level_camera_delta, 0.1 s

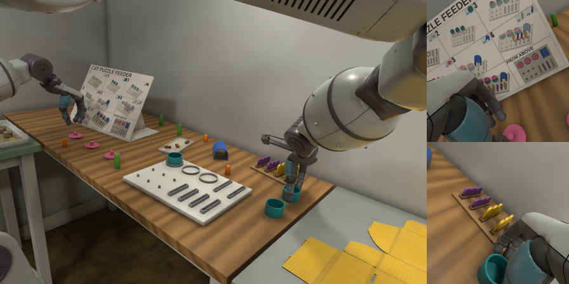R 279 440 803, 1 100 1, 43 -1 90, 68, tips 21 14 153, 34 102 154, 9 102 154. L -553 393 1183, 0 100 1, -42 1 -91, 22, tips 21 -37 153, 34 -79 155, 9 -80 155. Base. Camera 473, 3 35 94, 100 -8 0

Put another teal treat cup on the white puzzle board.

R499502501500500501491t500505500i500495500m500495500 L500500500500500500499t500500500i500500500m500500500 B500500500
